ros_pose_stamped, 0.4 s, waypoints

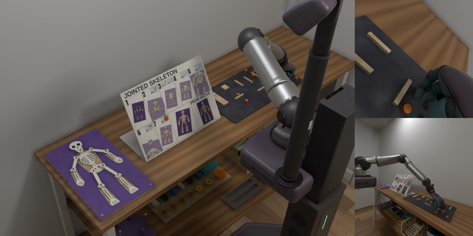R 471 -495 26, 0 0 -100, 15 -99 0, 12, tips 17 28 107, 17 66 108, 6 43 75, -10 40 66, -21 39 60. Base. Camera -560 1057 1364, 57 -49 -66, -65 -76 0
pose: {position: {x: 0.4710, y: -0.4955, z: 0.0257}, orientation: {x: -0.997, y: -0.073, z: 0.000, w: 0.002}}
gripper: {position: 0.0118}
thumb: {thumb_x: 0.0173, thumb_y: 0.0280, thumb_z: 0.1068}
index: {index_x: 0.0173, index_y: 0.0662, index_z: 0.1082}
middle: {middle_x: 0.0062, middle_y: 0.0435, middle_z: 0.0746}
ring: {ring_x: -0.0101, ring_y: 0.0402, ring_z: 0.0663}
little: {little_x: -0.0215, little_y: 0.0389, little_z: 0.0601}
base: {forward: 0.0000, left: 0.0000, turn_left: 0.000}

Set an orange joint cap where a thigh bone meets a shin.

pose: {position: {x: 0.4725, y: -0.4976, z: 0.0084}, orientation: {x: -0.997, y: -0.073, z: 0.000, w: 0.002}}
gripper: {position: 0.0120}
thumb: {thumb_x: 0.0173, thumb_y: 0.0279, thumb_z: 0.1068}
index: {index_x: 0.0169, index_y: 0.0662, index_z: 0.1082}
middle: {middle_x: 0.0062, middle_y: 0.0435, middle_z: 0.0747}
ring: {ring_x: -0.0101, ring_y: 0.0402, ring_z: 0.0664}
little: {little_x: -0.0212, little_y: 0.0389, little_z: 0.0602}
